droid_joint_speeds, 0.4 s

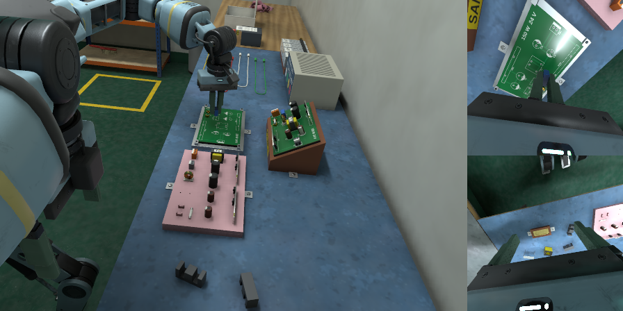R joints 126 47 -69 137 -67 104 -86, 317 -181 221, 0 0 -100, 0 100 0, 110. L joints 140 77 -121 107 -88 79 -41, 444 452 62, 0 0 -100, -94 -34 0, 10. Torso joints 392. Base. Camera 499 -446 545, 2 81 -59, 99 5 9

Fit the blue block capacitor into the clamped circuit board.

[0.00, 0.00, 0.00, 0.00, 0.00, 0.00, 0.00, 0.00, -0.15, 0.09, 0.04, -0.56, 0.05, -0.08, -1.36, 0.93, 0.000, 0.000, 0.000, 0.000]
